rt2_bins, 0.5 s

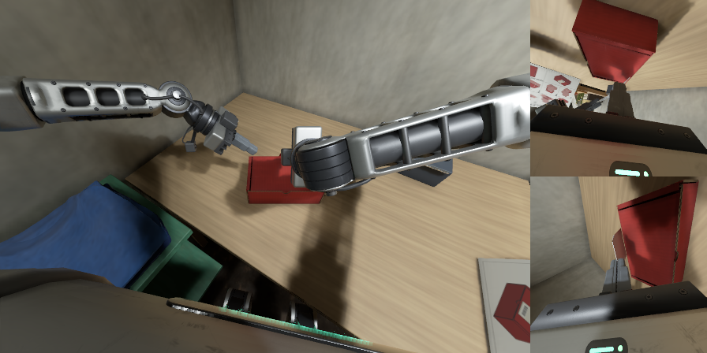R 436 -6 169, 74 14 -65, -64 -12 -76, 0. L 457 112 145, 13 -73 -67, 98 18 0, 0. Base. Head 10 52. Camera 114 13 478, 61 11 -79, 18 -98 0

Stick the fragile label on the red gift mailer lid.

0 114 125 96 128 128 128 255 145 81 123 128 128 128 255 128 128 128 128 128
